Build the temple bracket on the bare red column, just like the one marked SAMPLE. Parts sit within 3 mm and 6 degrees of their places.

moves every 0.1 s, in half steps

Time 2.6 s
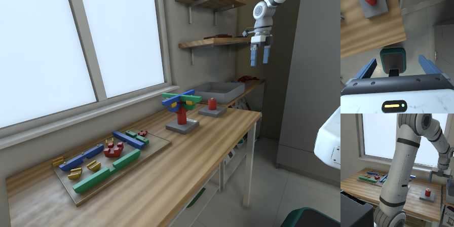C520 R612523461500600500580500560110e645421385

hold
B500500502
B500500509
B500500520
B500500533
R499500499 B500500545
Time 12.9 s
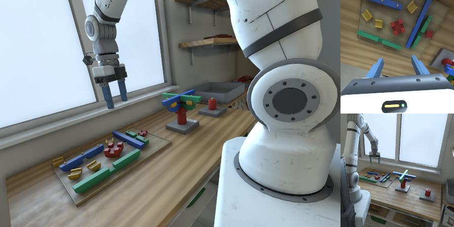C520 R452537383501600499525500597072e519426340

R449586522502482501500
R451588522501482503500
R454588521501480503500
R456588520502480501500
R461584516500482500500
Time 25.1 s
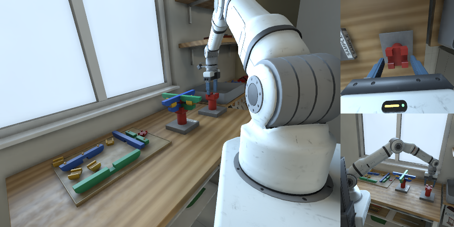C520 R558558487500600500568500573068e555463402

R473402482500500500460
R454410471500500500460
R434424461500500500465
R419442450
R411460444
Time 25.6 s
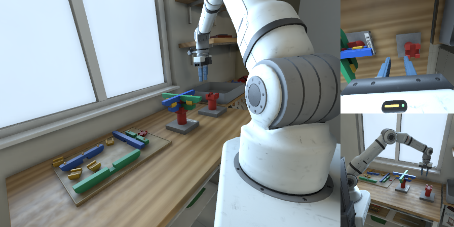C520 R542537477500600501568499573029e549448390

R407474442
R405486444
R404494441497502501500
R404500441
R405508442
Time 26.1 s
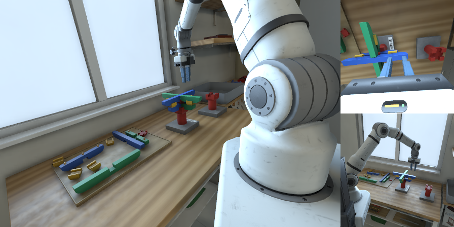C520 R516535462500600500569500573026e538439379

R404514441
R404518441
R405520442
R407524442
R407528442500502500500
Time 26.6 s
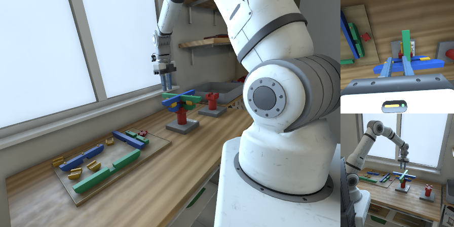C520 R494540447500600500569500573026e528437372

R408534445
R410538446
R410542446499500502500
R412546447
R414552447
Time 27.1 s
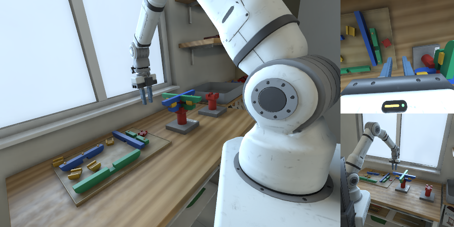C520 R467552431500600500569500572026e515440369

R417558449
R425562452
R435568459
R450568470499502502500
R467562481
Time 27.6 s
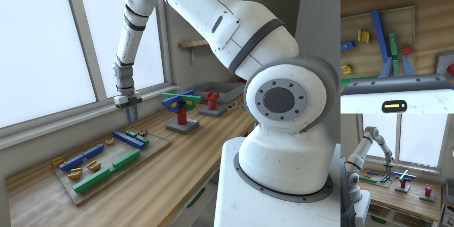C520 R450570420500600500570500571026e501449370

R482548490
R493532495
R498518499
hold
hold
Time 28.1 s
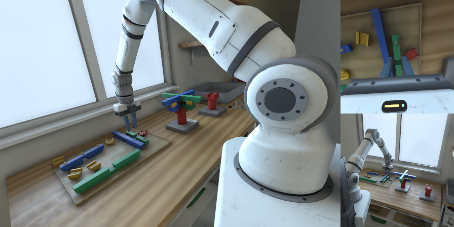C520 R449576419500600500570500571026e497453372

hold
R500506500
R500516500
R500528500
R500536500
R500536500
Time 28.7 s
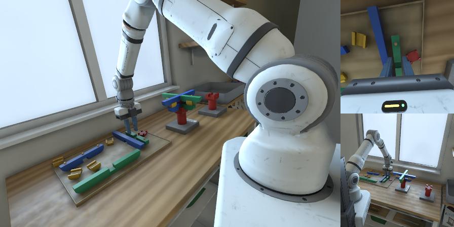C520 R449581419500600500570500571026e496456373

R500530500
R500518500
R500510500
R500504500
hold
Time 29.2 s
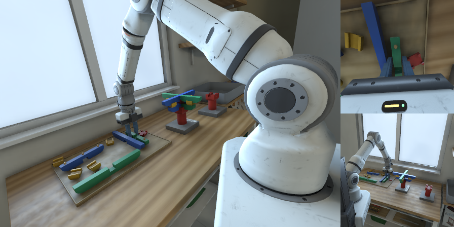C520 R448586419500600500570500571026e494459375

R502500501500500500475
hold
hold
hold
hold
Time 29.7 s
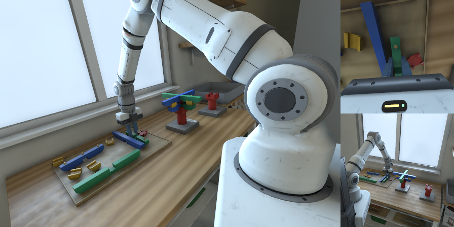C520 R449586420500600500570500571019e494459375

hold
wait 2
R500486500
R500468500
R503442499500502500500
R506420501500504500500
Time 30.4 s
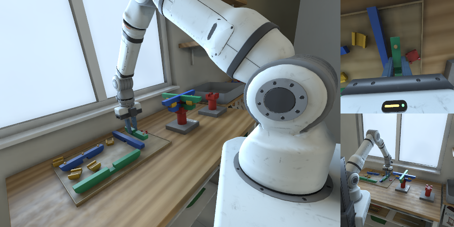C520 R449578420499600500571500571019e496455373

R514402508500510500500
R526394516500518500500
R538398523500526500500
R550404530498532499500
R560414537498534499500
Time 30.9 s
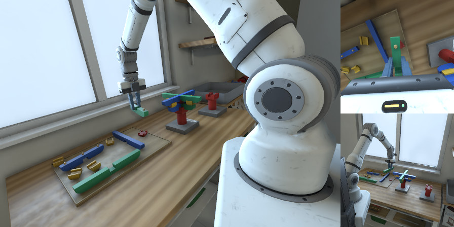C520 R457553424499600500583501557019e508442367

R569424543501534498500
R575434548501532498500
R582442553500532500500
R587454555500532500500
R590460554500534500500
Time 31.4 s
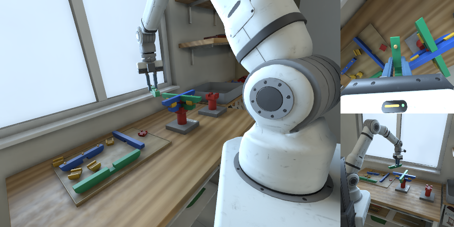C520 R479535439499600500597501526019e522436367

R589468556500534500500
R592474559501532498500
R595480558501532498500
R595484558500532500500
R595490558500534500500
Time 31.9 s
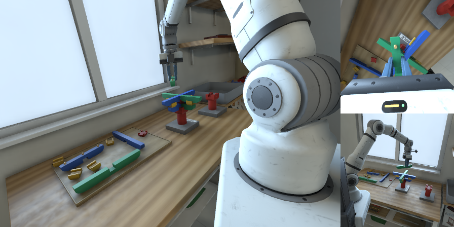C520 R504529455499600500600501495019e532436372

R596496561501534498500
R594502560501532498500
R594506560500532500500
R594512560500532500500
R594516560500532500500
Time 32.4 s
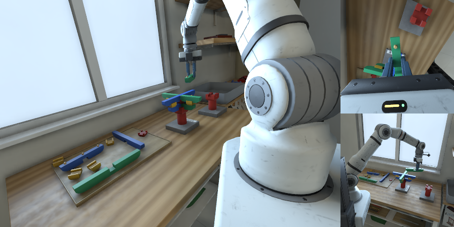C520 R530531471500600500594500466019e541441382

R593520558501534498500
R593526558501534498500
R591534557500532500500
R587542555502532501500
R577552549502526501500
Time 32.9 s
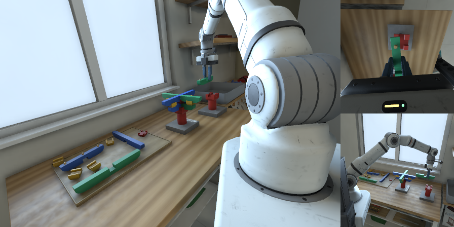C520 R554540486499600500579501439019e552454395

R565558541501520498500
R546558531501512498500
R527552518500506500500
R512538507
R504524502
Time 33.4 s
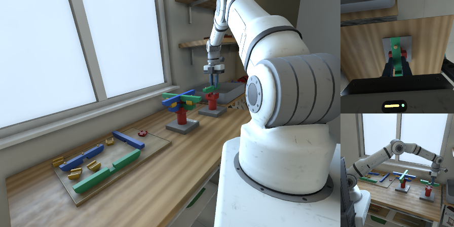C520 R562554492500600500574500433019e557465403

R500510500
hold
R500500500
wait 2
R500504500
R502506501
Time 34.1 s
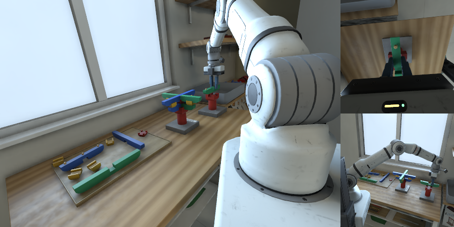C520 R562555492500600500574500433019e557466404

R502510501
R502510501
R500510500
R500510500
R500510500
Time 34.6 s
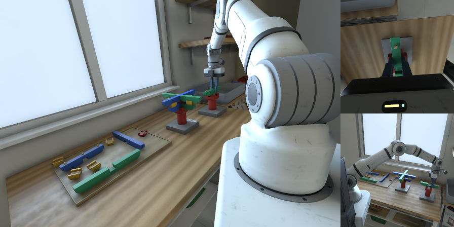C520 R563558492500600500574500433019e557467404

R500510500
R500510500
R501510498
R500510500
R500508500
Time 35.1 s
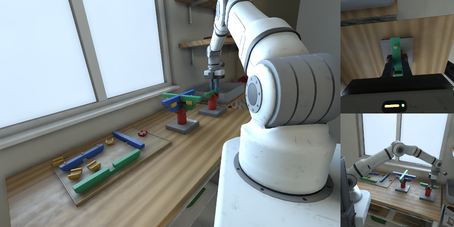C520 R563560492500600500574500433019e557468405

hold
R500502500
hold
hold
hold
R498500499502500501511
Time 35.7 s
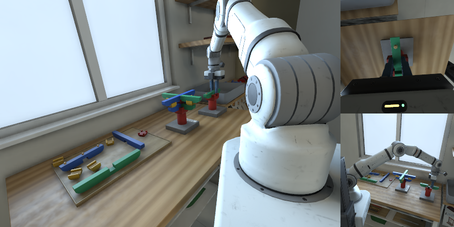C520 R563561492500600500574500433019e557468405

hold
R501500498500500500500
hold
hold
R500500500
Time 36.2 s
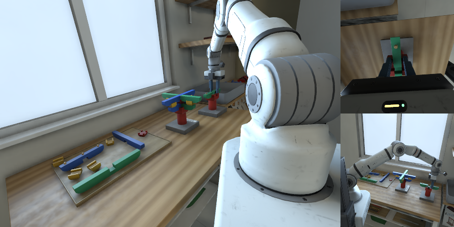C520 R563561492500600501574501433030e557468405

R500494500
R500482500
R494460498500500500504
R485438489
R465430476
